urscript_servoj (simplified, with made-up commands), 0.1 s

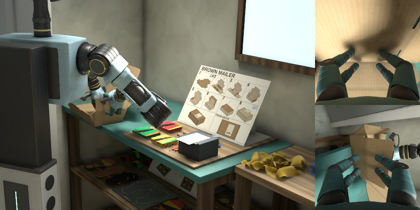R joints 18 42 -42 117 47 -43 -5, 477 -49 951, 50 64 -59, 35 47 81, 32, tips 19 -24 131, 19 24 131, -19 26 132, -19 -24 131. L joints 66 10 -80 46 70 -59 -92, 633 64 873, 26 -19 -95, 61 79 0, 53, tips 18 34 130, 19 -36 130, -19 -29 131, -19 29 131. Torso joints 771. Base. Camera -1336 -968 1561, 90 34 -28, 35 -94 2
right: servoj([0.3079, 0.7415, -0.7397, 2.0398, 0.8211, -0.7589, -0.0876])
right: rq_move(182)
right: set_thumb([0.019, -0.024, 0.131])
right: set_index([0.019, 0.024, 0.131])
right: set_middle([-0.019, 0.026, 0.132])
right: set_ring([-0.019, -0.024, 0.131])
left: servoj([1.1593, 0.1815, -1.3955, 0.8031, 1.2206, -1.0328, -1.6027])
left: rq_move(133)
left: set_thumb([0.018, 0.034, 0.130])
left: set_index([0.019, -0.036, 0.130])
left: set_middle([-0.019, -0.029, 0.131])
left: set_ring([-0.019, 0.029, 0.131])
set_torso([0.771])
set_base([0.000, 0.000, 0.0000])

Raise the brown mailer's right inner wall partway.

right: servoj([0.2047, 0.9650, -0.6767, 2.1773, 0.9168, -0.7446, -0.0870])
right: rq_move(181)
right: set_index([0.019, 0.025, 0.131])
right: set_middle([-0.019, 0.025, 0.132])
right: set_ring([-0.019, -0.025, 0.131])
left: servoj([1.1392, 0.1671, -1.3935, 0.7631, 1.2252, -0.9972, -1.6326])
left: rq_move(167)
left: set_thumb([0.018, 0.031, 0.131])
left: set_index([0.019, -0.030, 0.130])
left: set_middle([-0.019, -0.031, 0.131])
left: set_ring([-0.019, 0.031, 0.131])
set_torso([0.770])
